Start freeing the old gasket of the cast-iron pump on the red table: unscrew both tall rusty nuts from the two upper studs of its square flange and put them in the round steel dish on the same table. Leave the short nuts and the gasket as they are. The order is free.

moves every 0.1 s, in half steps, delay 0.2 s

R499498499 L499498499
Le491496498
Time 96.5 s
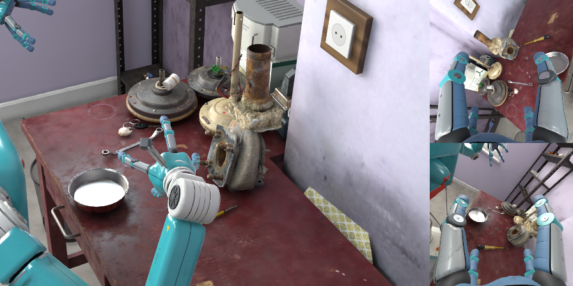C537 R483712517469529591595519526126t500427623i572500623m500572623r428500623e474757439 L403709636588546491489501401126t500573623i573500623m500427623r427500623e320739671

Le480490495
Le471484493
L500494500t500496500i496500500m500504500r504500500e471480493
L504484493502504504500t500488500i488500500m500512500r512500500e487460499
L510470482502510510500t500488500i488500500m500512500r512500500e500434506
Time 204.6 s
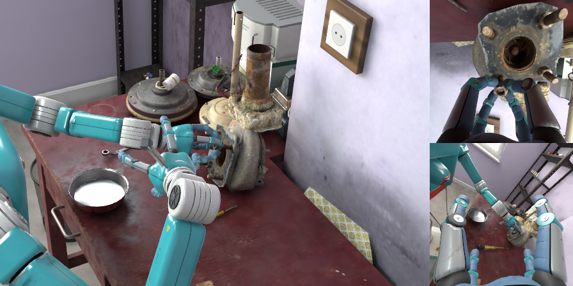C537 R483712517469529591595519526126t500427623i572500623m500572623r428500623e474757439 L512771604592532524461582542016t500513622i516500622m500484623r485500622e401772623

L499496499399466471500t500496498i492499497m500509496r507499497
L499496499398466473500t500499500i500500501m500500501r501500500
L499496499445480486500t500501500i501500500m500498500r499500500
L499494499529508507500t500502500i502500500m500497500r497500500e506492527
L499494499583528521500t500503499i503500499m500497499r496500500
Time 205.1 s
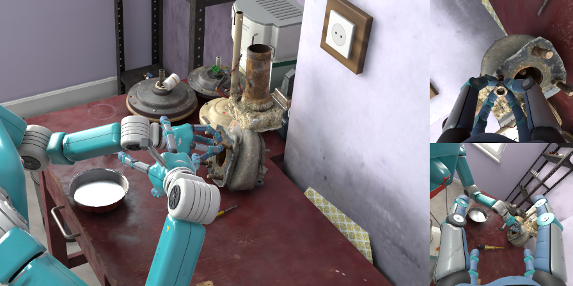C537 R483712517469529591595519526126t500427623i572500623m500572623r428500623e474757439 L512771604592532525479590461020t500515623i519500623m500483624r484500623e398780606

L499496499598534526500t500508500i507500500m500493500r493500500
L500496497602536527500t500508500
L499496499601534529500i503500500
L499496501599534527500i501500500e517442561
L499496499599534527500
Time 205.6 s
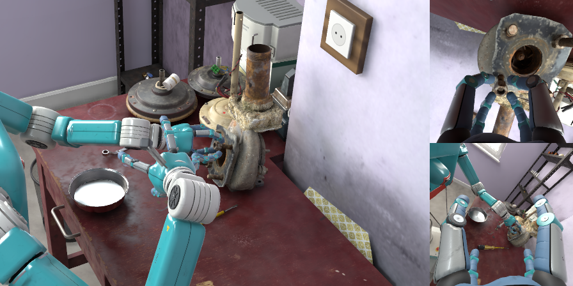C537 R483712518469529591595519526126t500427623i572500623m500572623r428500623e474757439 L512771604592531525460572556035t500524623i525500623m500476623r477500623e402771624

L499496499599534527500r499500500
L499498499599534527500
L499496499599534527500e522428533
L499496499599534527500
L499496499599532527500
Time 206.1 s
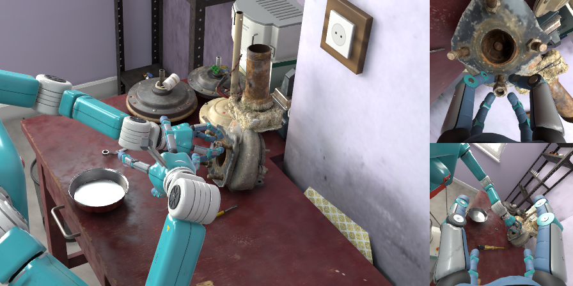C537 R483712518469529591595519526126t500427623i572500623m500572623r428500623e474757439 L512771604592531524477493597036t500525623i525500623m500476623r476500623e407753637

L500496497601534529500
L499496499599534527500
L499498499599534527500e524422495
L499498499599532527500
L499496499600532526500
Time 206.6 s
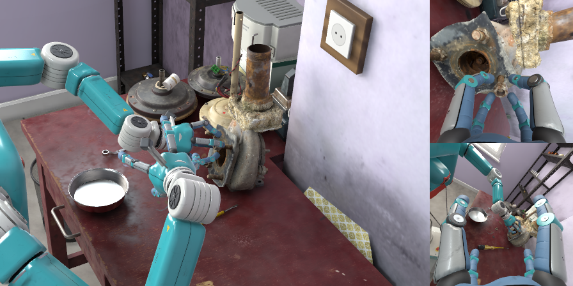C537 R483712518469529591595519526126t500427623i572500623m500572623r428500623e474757439 L512771604592531524520411541036t500525623i525500623m500476623r476500623e412733639

L497496497599534527500
L499496499601534529500
L500498497601532529500
L498498496600532526500
L497498497600534526500t500496500i495500500m500505500r504500500
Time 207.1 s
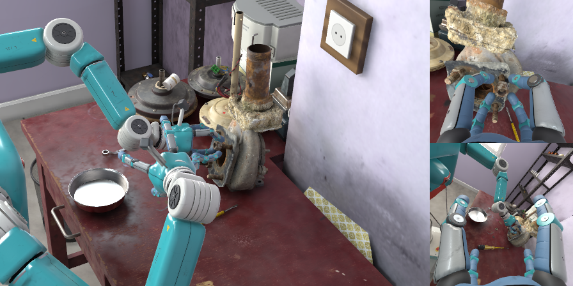C537 R483712518469529591595519526126t500427623i572500623m500572623r428500623e474757439 L512772604592531525540427445036t500525623i525500623m500476623r476500623e417714631

L497498497601534529500
L499496499578524521500t500496500i495500500m500506500r504500500e510456447
L499496499536510511500t500496500i495500500m500506500r505500500
Lt500496500i495500500m500506500
L500498500500500500500t500496500i495500500m500506500r505500500
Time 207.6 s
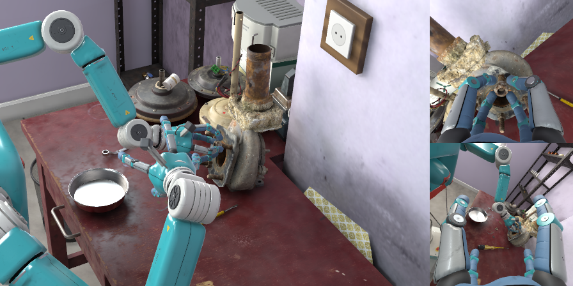C537 R483712517469529591595519526126t500427623i572500623m500572623r428500623e474757439 L512772604592531525531484406025t500520623i519500623m500481624r480500623e420702619

Lt500496500i495500500m500501499r505500500
Lt500501500i494500500r505500500
Lt500499499i497500499m500505498r501500499
L499498499t500494497i492500495m500512495r507500496
Lt500490495i485500491m500518492r513500492
L498498496t500488495i482500490m500520490r516500491
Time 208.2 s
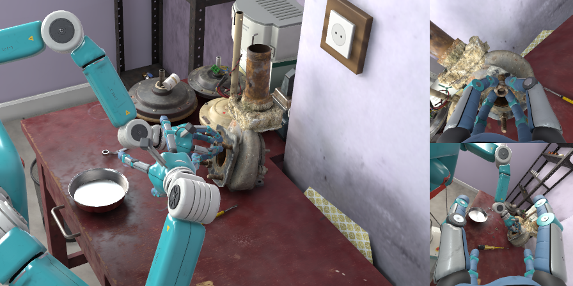C537 R483712518469529591595519526126t500427623i572500623m500572623r428500623e474757439 L512772605592531525531484406020t500517623i515500623m500484623r485500623e420702619

Lt500489495i483500491
Lr515500492
Li484500491
L497498497493500499500
L497498497457488488500
L497498497418474477500
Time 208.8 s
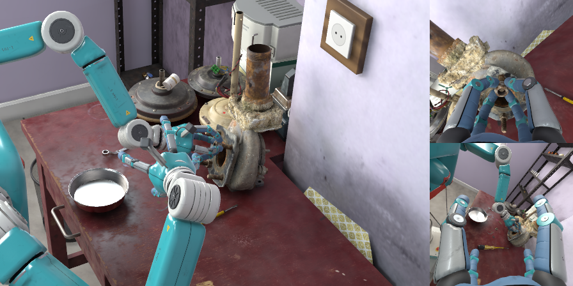C537 R483712518469529591595519526126t500427623i572500623m500572623r428500623e474757439 L512772605592531525531482407018t500516623i514500623m500485623r485500622e420703620

L497498497400468474500
L497496497398468473500
L497496497401468473500
L499496499400466474500
L497496500398466473500
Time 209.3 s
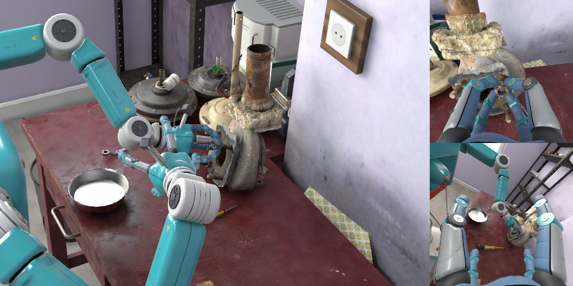C537 R483712518469529591595519526126t500427623i572500623m500572623r428500623e474757439 L512772604592532524538414467018t500516623i514500623m500485623r485500622e417717633

L497496500399466471500
L497496500399466471500e480570517
L497496500401468473500
L497496500401466473500
L497498500401466473500
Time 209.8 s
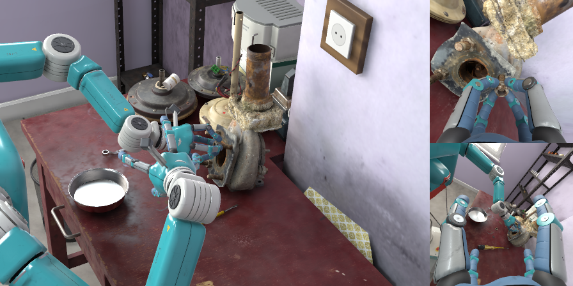C537 R483712518469529591595519526126t500427623i572500623m500572623r428500623e474757439 L512772604592532524514418556018t500516623i514500623m500485623r485500622e411736639

L497498500401466473500i485500492m500520489r515500493e480572490
L497498500401466473500
L497498500401466473500
L497498500401466473500
L497498500401468473500e481560464
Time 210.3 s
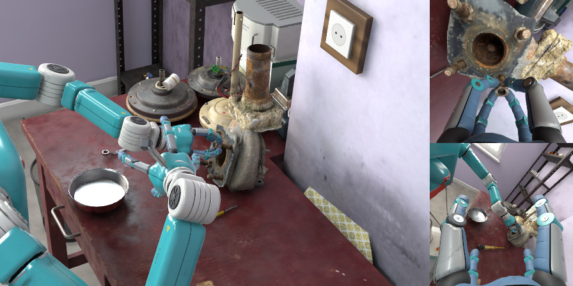C537 R483712517469529591595519526126t500427623i572500623m500572623r428500623e474757439 L512771604592532524474500597018t500516623i514500623m500485623r485500623e406757635

L499498499401468473500
L499498499400466474500
L499498499402466474500
L499498499400466474500
L499498499400466474500t500492496i489500495m500515492r511500495
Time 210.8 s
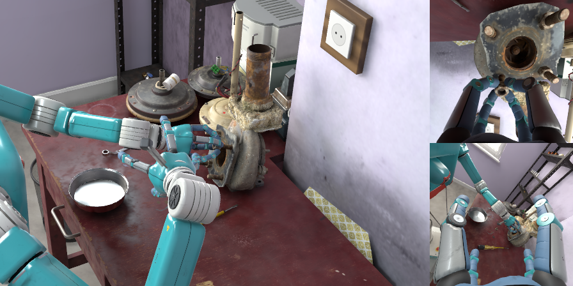C537 R483712517469529591595519526126t500427623i572500623m500572623r428500623e474757439 L512771603592532524461582542018t500516623i514500623m500485623r485500623e401773621

L499498499401466473500t500497499i496500499m500505498r504500499e488534430
L497498497414470476500t500501500i501500500m500499500r499500500
L497498497486496495500t500502500i502500500m500498500r498500500
L499498499562522515500t500503500i502500499m500498500r496500500
L499496499596532525500t500505500i503500499m500497499r496500500
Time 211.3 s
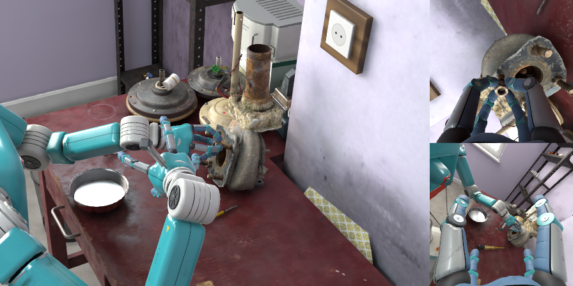C537 R483712517469529591595519526126t500427623i572500623m500572623r428500623e474757439 L512770604592532524479590461022t500517623i517500624m500482624r484500623e398780607

L500496497599534527500t500505500i508500499m500493499r493500500e515458576
L500494497601534529500t500504500i508500499r494500500
L499494499600534526500t500503500i505500500
L499496499600536526500m500498500
L499496499599534527500
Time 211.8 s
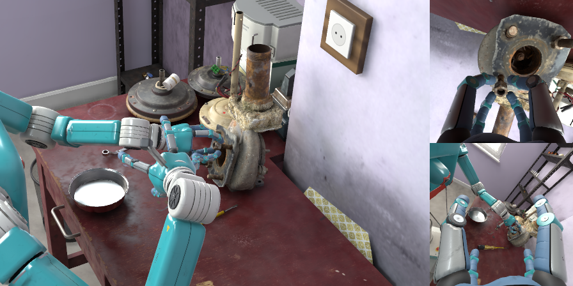C537 R483712518469529591595519526126t500427623i572500623m500572623r428500623e474757439 L512771604592531525460579547034t500523623i524500623m500476623r477500623e402769626

L499496499599532527500e521430546
L500496500602534527500
L499496501601534529500
L499498499599534527500
L499496499599534527500
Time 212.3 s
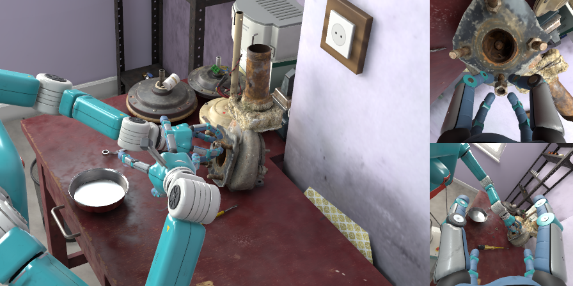C537 R483712518469529591595519526126t500427623i572500623m500572623r428500623e474757439 L512771604592531524480484597036t500525623i525500623m500475623r476500623e407751637

L499496499599534527500
L499496499600534526500e523422499
L499498499600532526500
L499498499599532527500
L498498496601534529500
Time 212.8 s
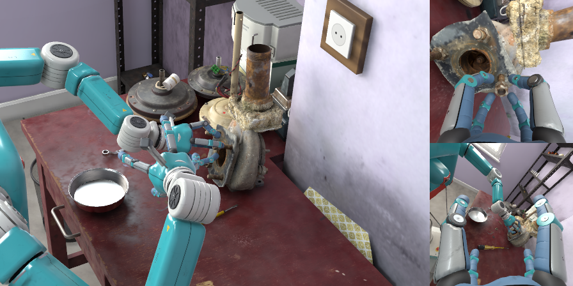C537 R483712518469529591595519526126t500427623i572500623m500572623r428500623e474757439 L511771604592531524516415550036t500525623i525500623m500475623r476500623e413731639

L498496496599534527500
L499496499600534526500
L499498499600532526500
L497498497600532526500t500497500i496500500m500504500r504500500e517434445
L498496496601532529500t500496500m500505500r505500500
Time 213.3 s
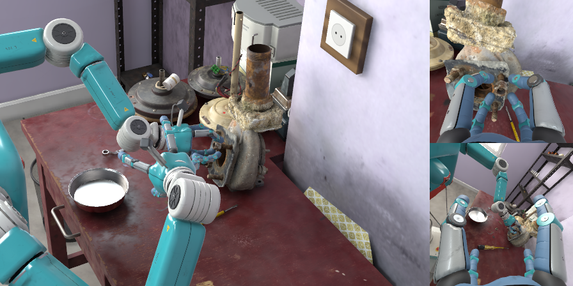C537 R483712518469529591595519526126t500427623i572500623m500572623r428500623e474757439 L511772604592531524539421453036t500525623i525500623m500475623r476500623e418713631

L500496497595530526500t500496500i495500500m500505500r505500500
L499498499559520515500t500496500i495500500m500505500r505500500
Lt500496500i495500500m500505500r505500500
L497498500501500501500t500496500i495500500m500505500r505500500
Lt500496500i495500500m500505500r505500500
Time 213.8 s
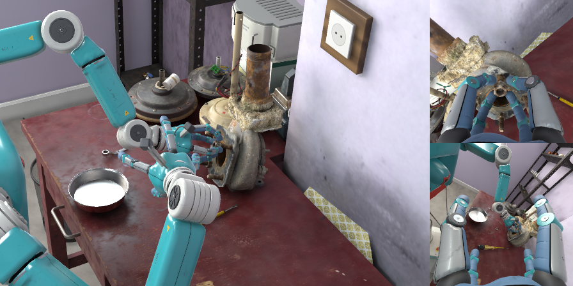C537 R483712517469529591595519526126t500427623i572500623m500572623r428500623e474757439 L511772604592531524530484406025t500519623i519500623m500481623r481500623e420702619

Lt500496501i500500499m500501500r505500500
L499498499491498498500t500499500i498500499m500502499r501500499
L500498500457486488500t500496498i491500496m500509496r507500496
L500496500420472479500t500493495i486500494m500514493r512500493
L499496499402468474500i486500494
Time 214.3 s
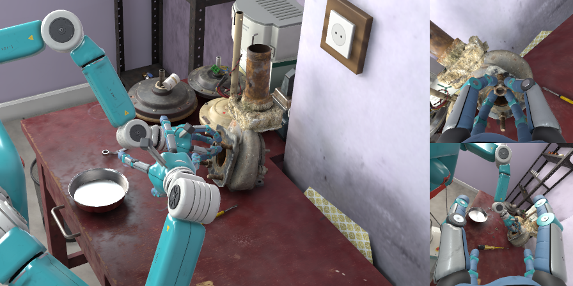C537 R483712517469529591595519526126t500427623i572500623m500572623r428500623e474757439 L511772604592531524534470411019t500516623i517500623m500483624r485500623e420704622

L497496500398468473500r512500494
L497496500398466473500t500493497i486500494m500513494r512500494
L497496500400466474500t500491496i485500493m500515493r514500493
L497498500401468473500t500490495i483500491m500516491r516500492
L497498500401466473500m500517491
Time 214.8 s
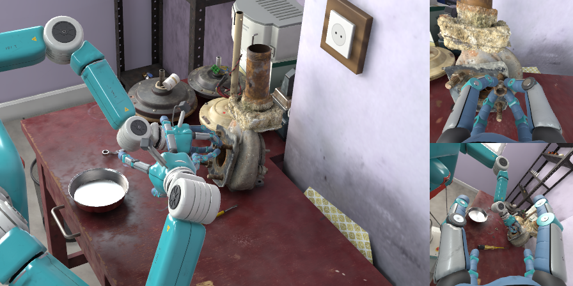C537 R483712518469529591595519526126t500427623i572500623m500572623r428500623e474757439 L511771604592532524537410479017t500515622i516500623m500485623r486500623e416720635

L497498500401466473500
L497498500401466473500e481570510
L497498500399466471500
L497498500399466471500
L499498499401468473500
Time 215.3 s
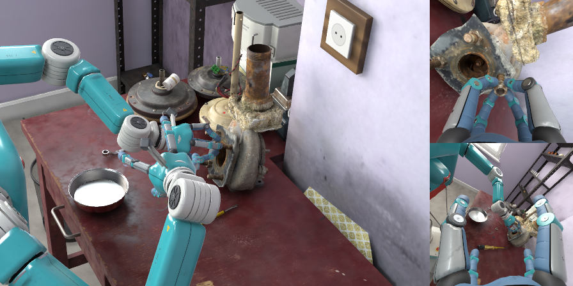C537 R483712517469529591595519526126t500427623i572500623m500572623r428500623e474757439 L512771603592532524501436577017t500515622i516500623m500485623r486500623e410740639

L499498499400468474500
L499498499398466473500e482568475
L499498499399466471500
L499498499401466473500
L500498497401466473500
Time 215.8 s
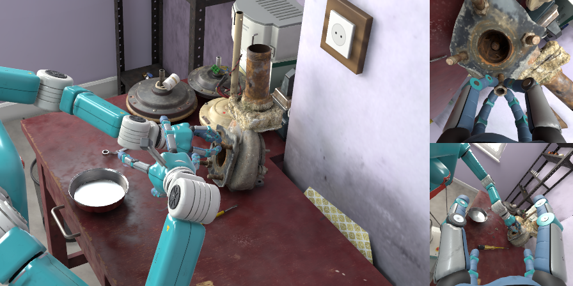C537 R483712517469529591595519526126t500427623i572500623m500572623r428500623e474757439 L512771604592531524466529589017t500515622i516500623m500485623r486500623e405760634

L500498497401466473500
L500496497401468473500e484550443
L500496497401468473500
L500496497399466471500t500493496i487500494m500513494r512500494
L500496497401466473500t500498499i495500498m500504498r504500498
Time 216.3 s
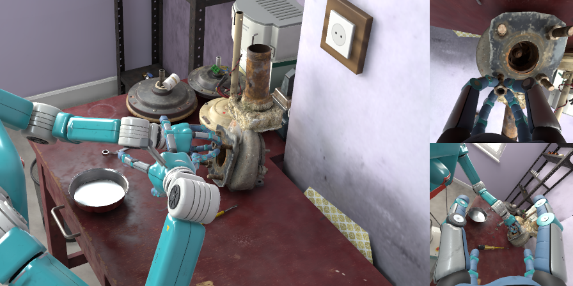C537 R483712518469529591595519526126t500427623i572500623m500572623r428500623e474757439 L511770604592532524465593512017t500515622i516500623m500485623r486500623e400776618

L500496497414470476500t500501500i501500500m500499500r499500500e491522435
L500496497486496495500t500502500i502500500m500498500r498500500
L500496497562522515500t500503500i503500500m500497500r497500500
L500498500596532525500t500504500i504500500m500496500r497500500
L500498500602534527500t500508500i506500500m500492500r492500500
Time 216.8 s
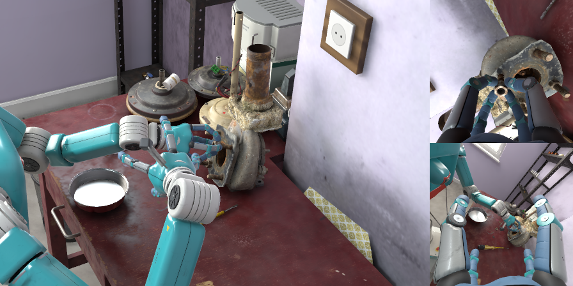C537 R483712518469529591595519526126t500427623i572500623m500572623r428500623e474757439 L512770604592531524474594478023t500518623i518500623m500482623r483500623e398779611

L499498499601534529500t500506500i505500500m500494500e516452571
L497496500602534527500
L499496501600534526500i502500500
L500496500599534527500
L499496499601534529500e521430546
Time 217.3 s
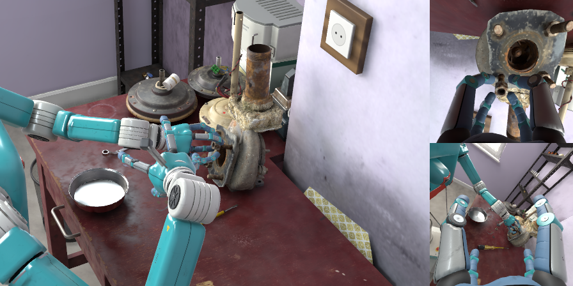C537 R483712518469529591595519526126t500427623i572500623m500572623r428500623e474757439 L511771604592531524461566564036t500525623i524500623m500476623r476500623e403766629

L499498499599532527500
L497498500599532527500
L497496500599534527500
L500496500599534527500e521422516
L500496497599534527500
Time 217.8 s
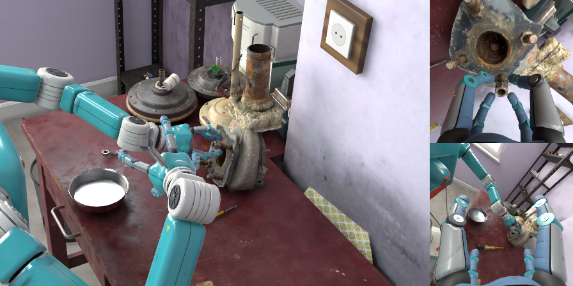C537 R483712518469529591595519526126t500427623i572500623m500572623r428500623e474757439 L511771604592531524488465593036t500525623i524500623m500475623r475500623e408747639

L500496497602534527500
L499498499602534527500
L499496499599532527500
L497496497599532527500
L498498496599534527500e520424469
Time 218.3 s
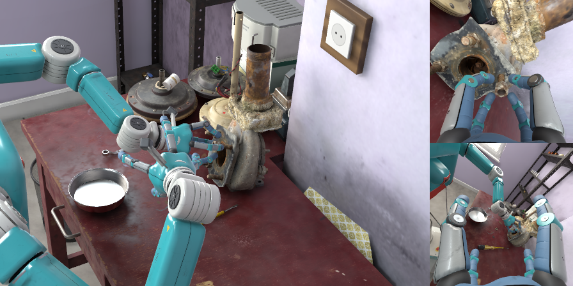C537 R483712518469529591595519526126t500427623i572500623m500572623r428500623e474757439 L511771604592531524523408531036t500525623i524500623m500475623r475500623e414727638

L499498499599534527500
L499496499602534527500
L497498497599532527500t500497501i496500500m500505500r504500500
L499498499599532527500t500496501i495500500r505500500
L499498499593530525500t500496500i495500500m500506500r505500500
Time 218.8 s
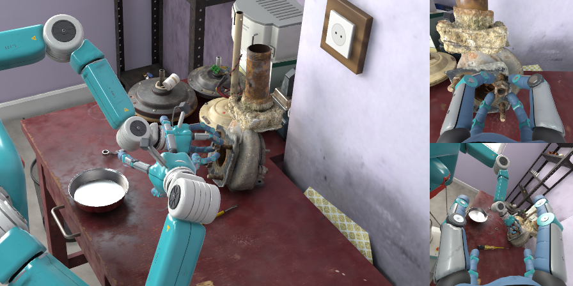C537 R483712518469529591595519526126t500427623i572500623m500572623r428500623e474757439 L511772604592531524539434436036t500525623i524500623m500475623r476500623e419709627

L499496499559520515500t500494500i495500500m500506500r505500500
L499496499t500494500i495500500m500506500r505500500
L499498499501500501500t500495500i495500500m500506500r505500500
Lt500494500i499500500m500506500r506500500
Lt500499499i498500499m500503499r502500499
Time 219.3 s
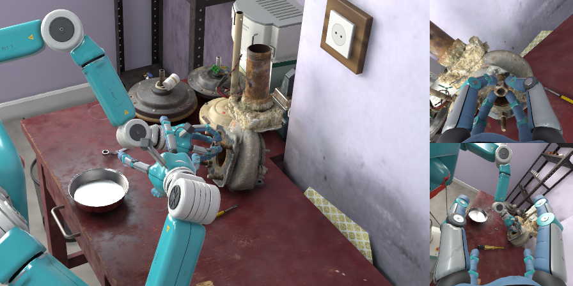C537 R483712518469529591595519526126t500427623i572500623m500572623r428500623e474757439 L511772604592531524530484406020t500517623i518500624m500484624r483500623e420702620

L500498497491498498500t500495497i491500496m500509495r508500496
L500498497457486488500t500491495i484500492m500515491r513500492
L499496499420474479500t500492496i485500493r513500493
L499496499402468474500t500492496i485500492m500517491r513500493
L499496499398466473500t500491495i484500491m500518490r514500492
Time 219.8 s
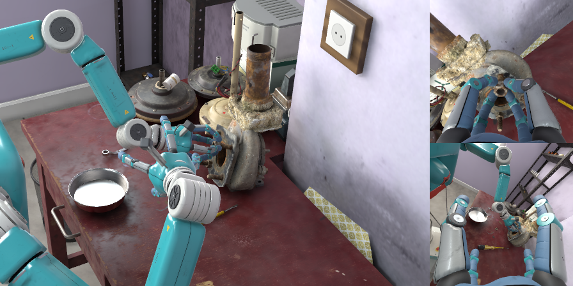C537 R483712518469529591595519526126t500427623i572500623m500572623r428500623e474757439 L511772604592532524537453420016t500514623i517500623m500485623r485500623e419707625

L497496500399466471500t500492496i485500493m500516492r513500494
L497496500401468473500t500493497i487500495m500514493r511500495
L497494500401468473500i488500495r510500495e483562531
L497494500399466471500
L499496501401466473500
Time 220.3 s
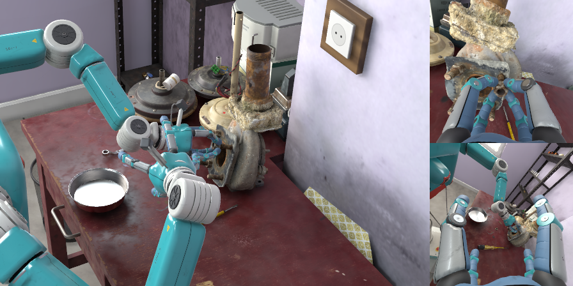C537 R483712518469529591595519526126t500427623i572500623m500572623r428500623e474757439 L511771604592532524531405508016t500515623i516500623m500485623r485500623e415724637

L499496501401468473500
L497496500399466471500
L499496501401466473500
L499496501401466473500e478568491
L499496501399466471500i487499493r512499494
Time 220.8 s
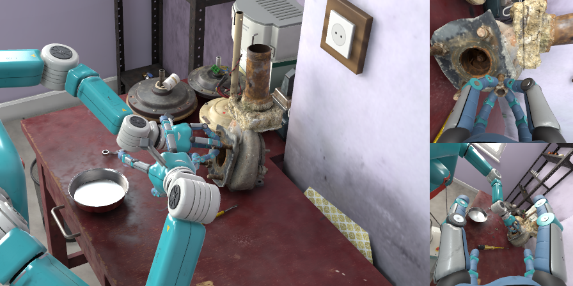C537 R483712518469529591595519526126t500427623i572500623m500572623r428500623e474757439 L511771604592532524497444583016t500514623i516500623m500485623r485500623e409745639

L499496501401466473500t500492495i485499492m500516491r513499493
L497496500401468473500t500491495i484499491m500518490r514499492
L497498500401468473500t500490495i483499491m501519489r515499492
L497498500401466473500i483499491m501518490r515499492e481560456
L497498500399466471500i483499491r515499492
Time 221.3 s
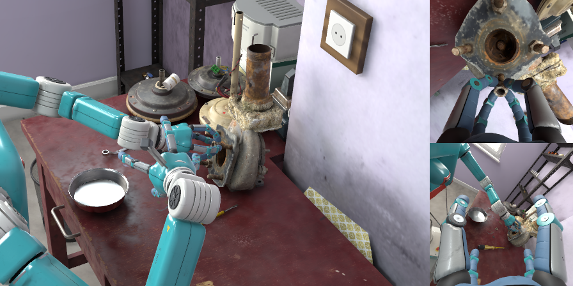C537 R483712517469529591595519526126t500427623i572500623m500572623r428500623e474757439 L511771604592532524463547580016t500514622i516500623m500485623r485500622e403764631

L497498500399466471500i483499491m501518490r515499493
L499498499400466474500i483499491m501518490r514499493
L499498499400466474500t500493497i487499494m501514493r511499495
L497498497401466473500t500497499i496500498m500505498r504500498e488534427
L497498497414470476500t500501500i501500500m500499500r499500500
